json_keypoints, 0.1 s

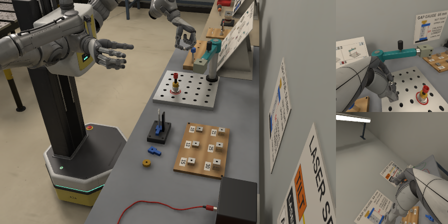R 493 -406 1188, 99 12 -3, 13 -99 8, 104, tips 9 -10 133, 25 112 135, 7 113 135, -11 113 131. L 618 -8 1027, 3 -44 -90, -100 -6 0, 3, tips 17 -37 122, 19 -64 124, 7 -48 71, -11 -45 63. Base. Camera 844 -1266 1621, -19 78 -60, 97 24 0
{"right": {"points": [373.9, -421.0, 1191.3, 485.1, -344.9, 1182.9, 500.8, -467.3, 1192.2], "thumb": [8.8, -10.0, 133.1], "index": [24.9, 112.3, 134.9], "middle": [6.5, 112.7, 135.3], "ring": [-11.4, 113.1, 131.3]}, "left": {"points": [614.6, 45.0, 1134.7, 606.2, -8.6, 1027.0, 629.1, -7.2, 1027.0], "thumb": [17.4, -36.7, 121.7], "index": [18.8, -63.7, 123.7], "middle": [7.0, -47.9, 71.0], "ring": [-11.2, -45.1, 63.2]}, "base": [0.0, 0.0, 0.000]}

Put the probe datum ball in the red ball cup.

{"right": {"points": [374.0, -421.1, 1191.1, 485.1, -344.9, 1182.6, 500.9, -467.2, 1192.0]}, "left": {"points": [613.5, -5.7, 1114.4, 603.3, -59.2, 1007.0, 623.3, -59.5, 1007.1], "thumb": [17.4, -42.5, 120.0], "index": [19.8, -56.7, 120.7], "middle": [7.0, -47.9, 68.8], "ring": [-11.1, -45.8, 61.8]}}
